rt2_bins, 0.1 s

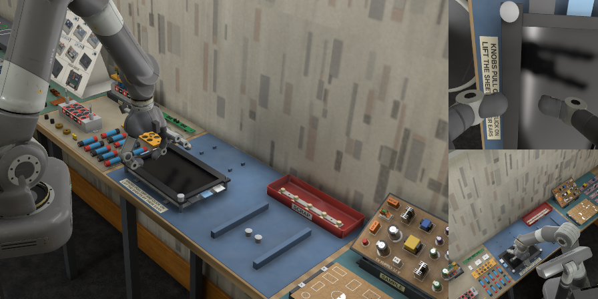R 376 268 73, 5 2 -100, 88 47 5, 32, tips 0 -29 158, 30 122 160, 0 26 160, -30 125 157. Base. Camera 222 -1080 899, 23 83 -50, 97 -25 3

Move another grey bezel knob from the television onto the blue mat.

0 117 143 127 128 128 128 201 128 128 128 128 128 128 128 128 128 128 128 128 128 128 128
